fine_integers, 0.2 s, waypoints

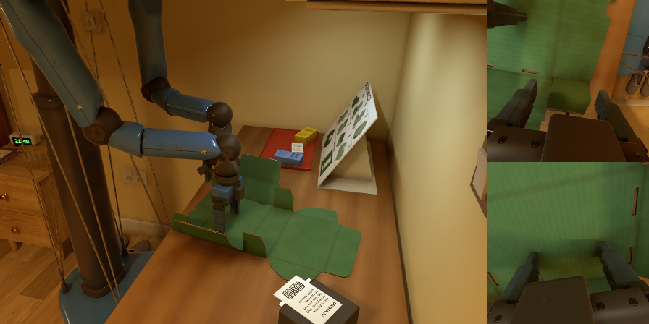R 471 -18 17, -1 -2 -100, 2 -100 2, 86. L 383 113 51, 0 0 -100, -100 -2 0, 86. Base. Camera 900 -816 679, -38 80 -47, 90 43 0
47113,-1818,1708,31185,341,-100,8567,38257,11280,5085,22462,-21955,-32,8580,0,0,0

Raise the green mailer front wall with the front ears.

47116,-1819,285,31199,345,-59,8567,38986,11309,4662,22466,-21963,17,8580,0,-6,-6
